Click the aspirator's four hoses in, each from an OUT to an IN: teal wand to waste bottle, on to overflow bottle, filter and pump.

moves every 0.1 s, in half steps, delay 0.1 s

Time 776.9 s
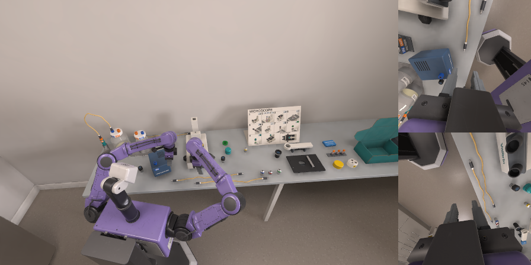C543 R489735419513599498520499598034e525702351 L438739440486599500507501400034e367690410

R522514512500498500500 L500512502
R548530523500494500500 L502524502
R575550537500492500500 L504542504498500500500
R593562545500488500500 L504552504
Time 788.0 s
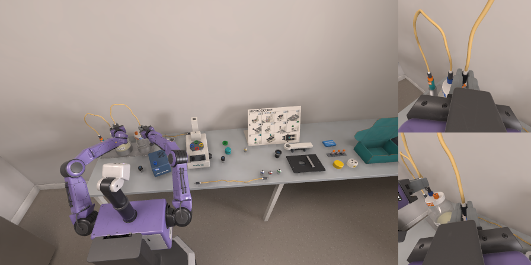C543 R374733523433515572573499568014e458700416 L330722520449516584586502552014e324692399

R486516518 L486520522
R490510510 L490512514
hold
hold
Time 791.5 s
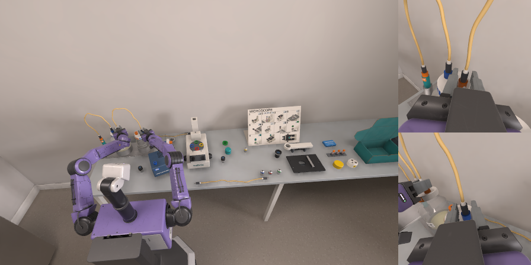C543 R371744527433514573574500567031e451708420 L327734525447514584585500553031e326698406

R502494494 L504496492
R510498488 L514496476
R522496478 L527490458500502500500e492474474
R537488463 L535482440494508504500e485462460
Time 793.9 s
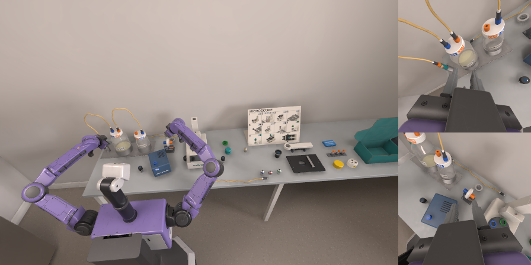C543 R434723491458575551564485575034e506701398 L327727481499570572574549453031e284702371

R591506459480496470500 L477506428468532522500e476532490
R591512459480496470500 L477508428468532520500
R591514459480498470500 L477512432468532520500e488518492
R593518459480498472500 L477514436468532520500e490516498
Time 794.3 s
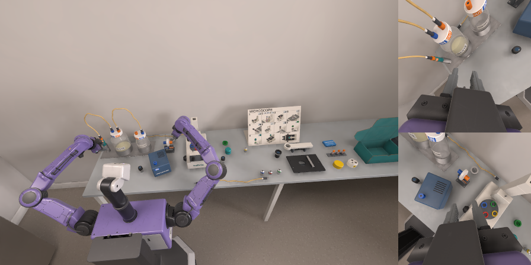C543 R449724484470586541559483579034e509700393 L323728469503582557557546431031e279708369

R591522459480498472500 L479522440468532522503e492512500
R591526459480498472500 L481528446468532522500e496506502
R591528459480498470500 L483536452468530522500
R593528457480498470500 L485544458468530522500
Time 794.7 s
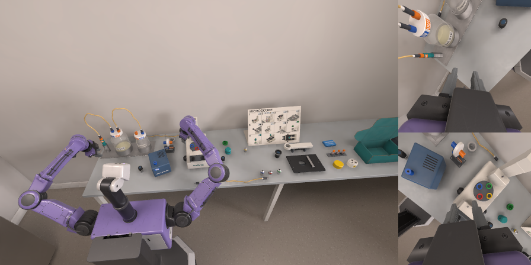C543 R465728477484594531555482581034e512700390 L320731458503591541536537414034e278711368

R593528457480498470500 L487550464468530520500
R593528457480498472500e518512480 L488554470468532520500
R591528459482496472500e520516482 L490558474470532520500
R587526461482496472500e524524488 L490560476470532520500
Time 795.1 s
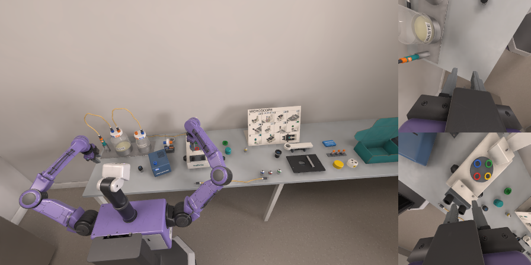C543 R480732469500598520551482584034e515701386 L318739451497597523515523404034e278711370

R581522465484498474500e522524490 L490558476472530520500
R566518471486500478500 L490548480476526516500
R548514479490500484500 L492538484480520512500
R528506486 L496522492
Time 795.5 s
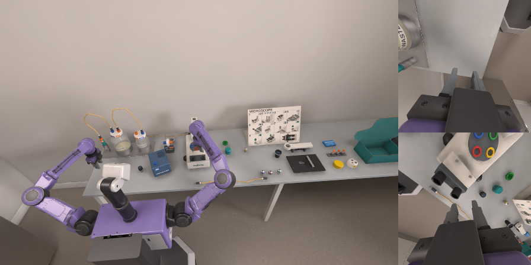C543 R494737463515598511547483587034e519706383 L316749447489599507495507400034e279711373

R512502494496500496500
R504500498
hold
hold
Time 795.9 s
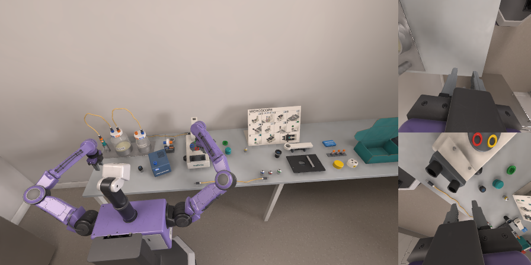C543 R497738461518598509546484587034e520706383 L316752446486599503490501400034e279711374

R500498500 L500496500
R500488500e502490502 L500488500e500488500
R500476500e502476500 L500476500e500474502
R500460500e502462500 L500462498e500460502
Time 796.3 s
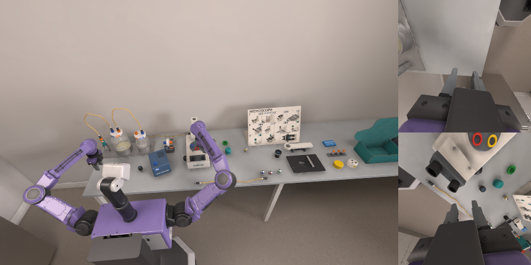C543 R497736461519598508546484587034e520705383 L316751446486599503490501400034e280711374

R500450500e500450500 L500448498e502450500
R500436500e496442500 L500436498e504442500
R500436500e496442500 L500436500e504442500
R500440500e498446500 L500442500e502446502
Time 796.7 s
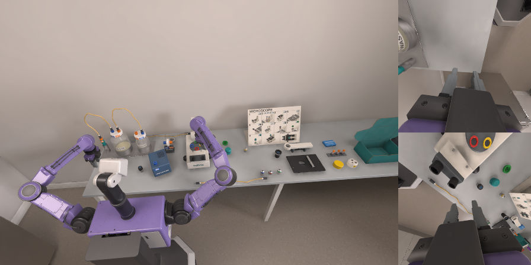C543 R497727461519598508546484587034e520697383 L316741446486599503490501400034e280702374

R500448498e500448500 L500448500e500448502
R500448500e500448500 L500448500e500448502
R500448500e500448500 L500448500e500448500
R500448500e500448500 L500448500e500448500
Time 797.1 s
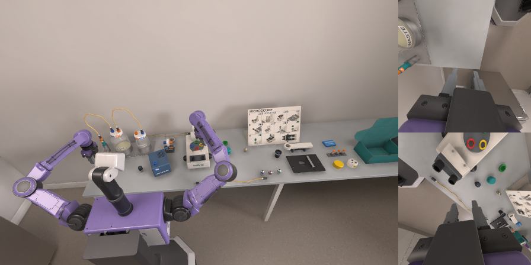C543 R497717461519598508546484587034e519688383 L316732446486599503490501400034e280693374

R500448500e500448500 L500448500e500448500
R500450500e500448500 L500450500e500448500
R500452500e502450500 L500452500e500450500
R500448498e500448500 L500448500e500448500
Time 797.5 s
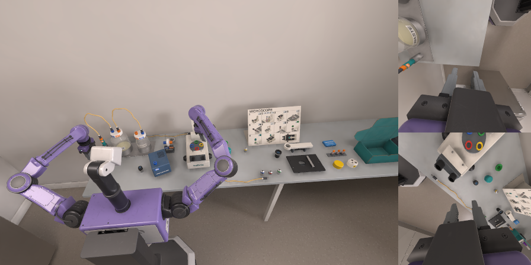C543 R497708461519598508546484587034e519679383 L316723446486599503490501400034e280684374

R500450498e502450500 L500450500e500448500
R500448500e500448500 L500448500e500448500
R500452500e502450500 L500452498e500450500
R500460500e504454500 L500460500e498454502
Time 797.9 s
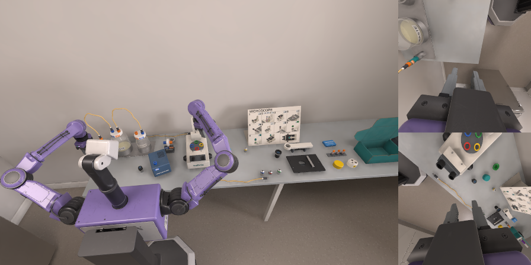C543 R497699461519598508546484587034e519670383 L316714446486599503490501400034e280675374

R500474500e504468500 L500474500e498468502
hold
L500496500
hold
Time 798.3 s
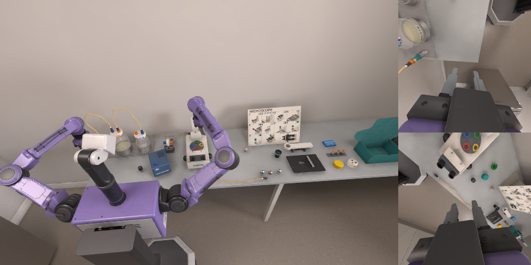C543 R497695461519598508546484587034e520664383 L316710446486599503490501400034e279669374

R500498500
hold
hold
B500500502
B500500511
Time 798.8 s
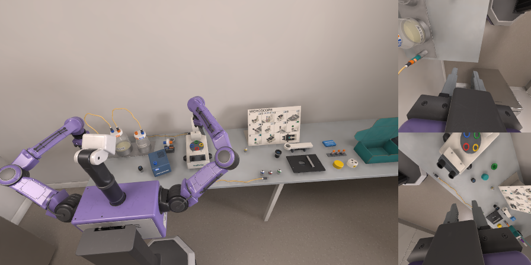C543 R497695461519598508546484587034e520664383 L316710446486599503490501400034e279669374

B500500525
R496498500 L496500498 B500500541
L494500498500500500500 B500500553
R494498500 B500500563
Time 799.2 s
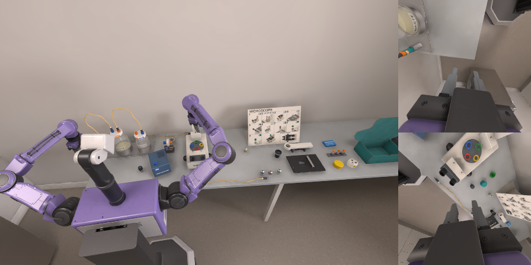C543 R487695469518598510538484591034e517664390 L307709438486599501499501400034e277668366

R496498500 L496500498 B500500570
B500500574
R500500500500498500500 B500500574
L500500498 B500500572
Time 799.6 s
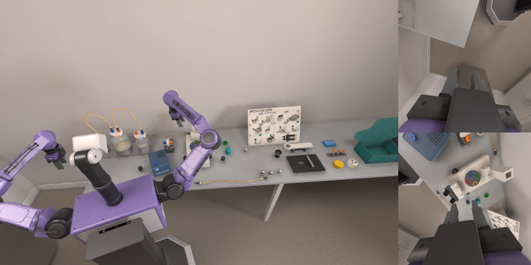C543 R457695484515598513519484597034e503663412 L287710416486599498520501402034e274669340

R500500500 B500500566
B500500557
B500500545
R504500500 L504498502 B500500532
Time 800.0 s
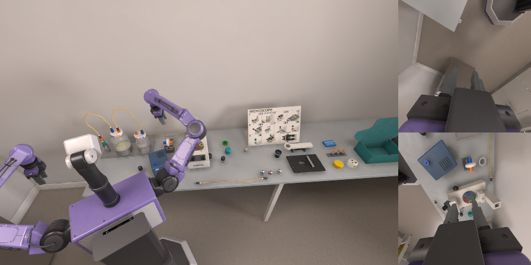C543 R428695491513598516499484599034e487663431 L275710392487599496538501407034e276669314

B500500518
R506500500500502500500 B504500505
L502498504 B515500499
B530500499
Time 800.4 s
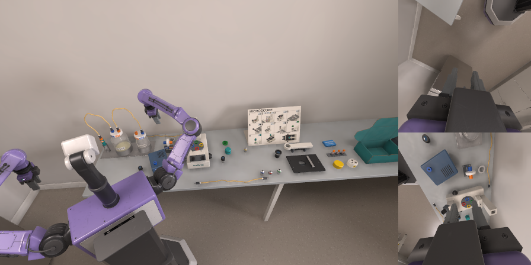C543 R421695493512598517496483599034e480663438 L272709388486599496542502409034e276669309

B544500500
B554500500
B557500500
B555500500
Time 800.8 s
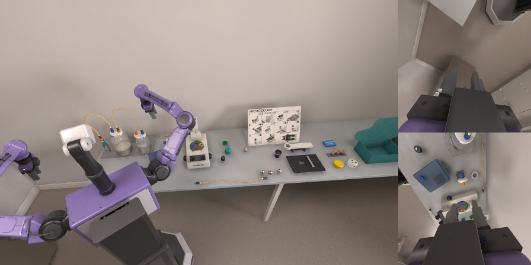C543 R411695509512598517496484599034e472663450 L261710405487599495542501409034e268668321

B548500500
B537500500
L504498494 B521500501
hold
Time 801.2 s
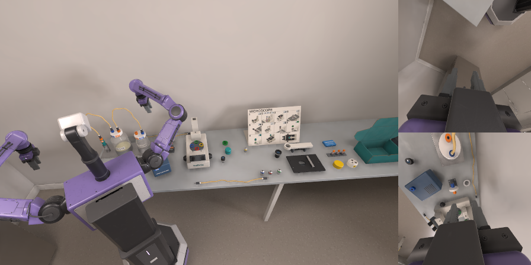C543 R400696526512598516496484599034e460663467 L251710421487599495542501409034e257668339

hold
hold
hold
hold
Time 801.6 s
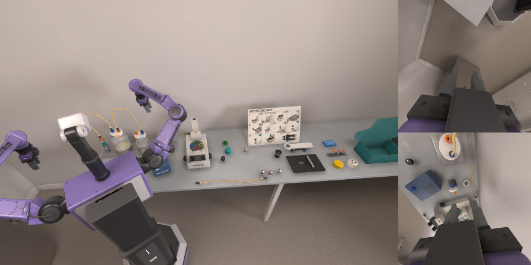C543 R400695524512598517496484599034e459663469 L251709419487599496542502409034e256668340

hold
hold
hold
R516522510500500500491 L504506496
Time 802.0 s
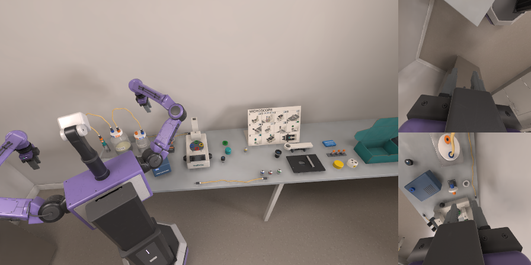C543 R400695525512598516496484599034e459663469 L251710420487599495542501409034e256668340

R530550528 L506516498500498500500
R545580549 L510526500
R555596559 L514532500500496500500
R561604563 L516538496500496500500
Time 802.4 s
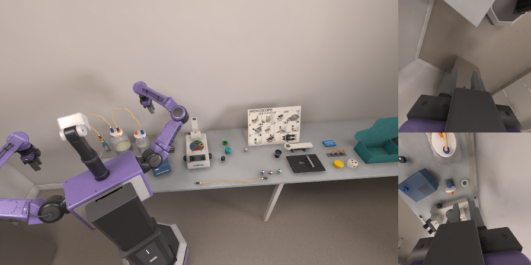C543 R405704531512598516496484599025e462668470 L252713420487599495543501410034e256669339

R563604563 L518544494500496500500
R563604563502502498500 L518548492500496500500
R563606563e516556510 L520550494500494500500
R563606563e512554510 L520550494
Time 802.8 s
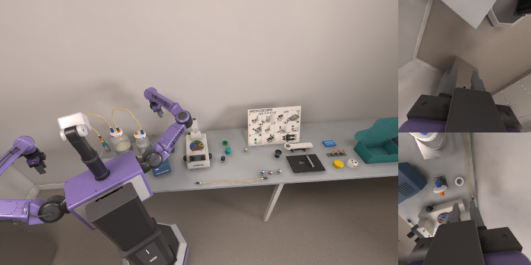C543 R416723542513598516496484599025e466679472 L255720419487599495545501411034e255672338

R563608563 L520550494498494498500
R565606563 L520550494500494498500
R565604563 L520550494
R563598555 L520552494500496500500
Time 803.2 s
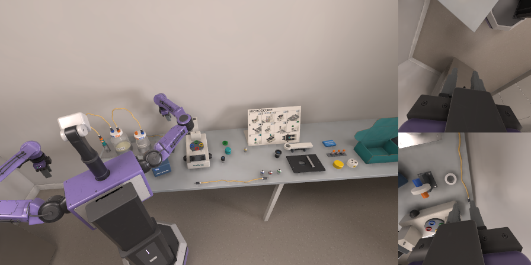C543 R427742552513598516496485599025e467687474 L259729418488599494548501412034e254674338

R561590547 L520550494500494500500
R560576533 L520552494e492520504
R556564523 L520550494500494500500
R552554515 L520550494
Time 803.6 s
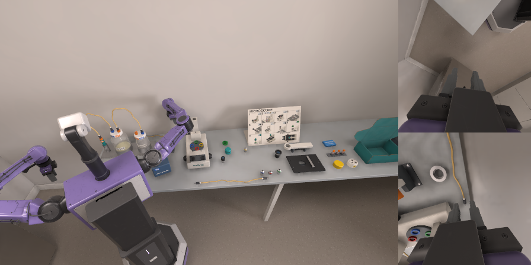C543 R438757560513598516496484599025e466690476 L262738417488599493551501414034e253677338

R550550511 L520550494500494500500
R552548507500502500500 L518548494
R556548505 L518544494500496498500
R556548505 L516538496500496498500
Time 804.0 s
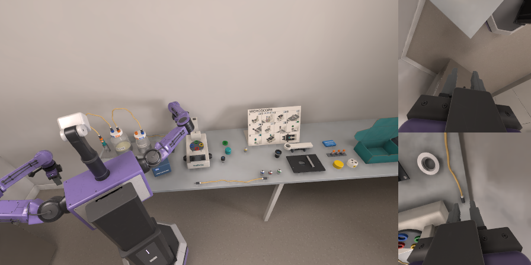C543 R448767562513598516497485599025e467694476 L266748416488599493554501416034e251679340

R554548505 L514532496
R550544503 L510524496500498500500
R544538503 L508518498500498500500
R530526502
